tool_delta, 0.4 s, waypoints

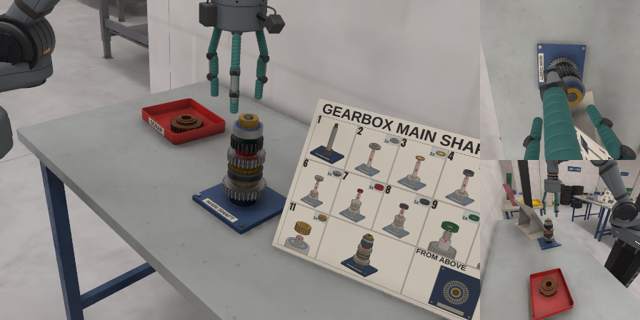R 11 359 882, 2 100 0, 5 0 100, 85. Camera 614, 3 49 87, 100 -5 0

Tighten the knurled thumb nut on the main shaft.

R576482481501501500524
